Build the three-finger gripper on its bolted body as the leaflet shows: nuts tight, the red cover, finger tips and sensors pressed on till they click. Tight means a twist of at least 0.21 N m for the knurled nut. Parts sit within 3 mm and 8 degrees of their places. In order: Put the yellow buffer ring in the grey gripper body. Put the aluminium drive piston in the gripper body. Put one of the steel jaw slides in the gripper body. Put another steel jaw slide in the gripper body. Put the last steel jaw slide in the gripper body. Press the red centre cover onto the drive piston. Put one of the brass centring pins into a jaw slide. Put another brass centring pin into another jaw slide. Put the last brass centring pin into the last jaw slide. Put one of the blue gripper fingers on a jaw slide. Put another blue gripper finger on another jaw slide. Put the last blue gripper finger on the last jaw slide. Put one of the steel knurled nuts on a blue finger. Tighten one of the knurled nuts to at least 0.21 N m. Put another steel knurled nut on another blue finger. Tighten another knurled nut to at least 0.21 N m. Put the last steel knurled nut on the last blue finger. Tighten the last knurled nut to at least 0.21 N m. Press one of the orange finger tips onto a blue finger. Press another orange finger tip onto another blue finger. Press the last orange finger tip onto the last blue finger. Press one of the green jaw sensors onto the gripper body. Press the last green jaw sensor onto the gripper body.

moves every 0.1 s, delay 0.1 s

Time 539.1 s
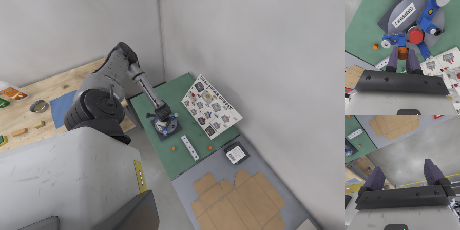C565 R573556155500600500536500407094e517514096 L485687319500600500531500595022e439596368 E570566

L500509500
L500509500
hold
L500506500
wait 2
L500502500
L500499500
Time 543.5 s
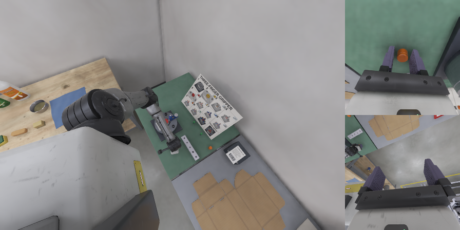C565 R573556155500600500536500407094e517514096 L501726282500600500479500598037e460638339 E570566

hold
hold
L500500500500500499472
hold
L500500500500500500500
hold
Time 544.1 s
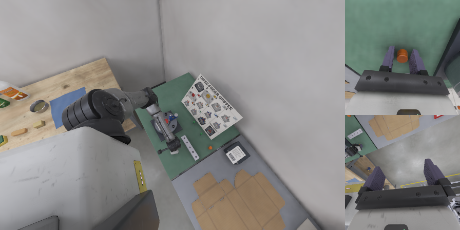C565 R573556155500600500536500407094e517514096 L501726282500600500479500598031e460638339 E570566

hold
hold
hold
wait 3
L500489500
L500477500
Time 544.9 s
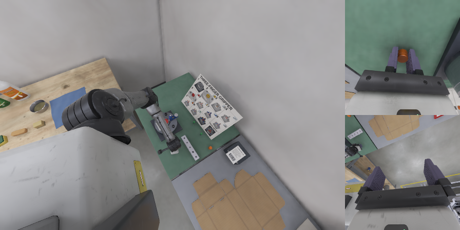C565 R573556155500600500536500407094e517514096 L501724282500600500479500598023e460637340 E570566

L500467503
L500461505500499500500
L499457510500498500500
L498456516500497501500
L497459523500495501500
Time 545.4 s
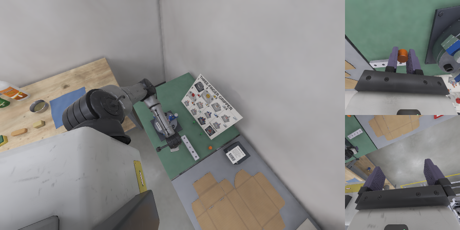C565 R573556155500600500536500407094e517514096 L500703286500600500477500597023e457628350 E570566

L496462529500494500500
L495466534500494500500
L496471538500493500500
L496477541500492500500
L495481544500492500500
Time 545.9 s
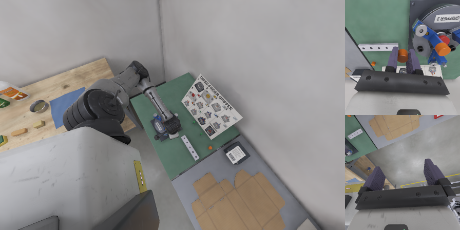C565 R573556155500600500536500407094e517514096 L498685305501600500464500593023e447610363 E570566

L494486545500492501500
L495491546500491500500
L495499545500491500500
L495505541500492500500
L496510531500494500500
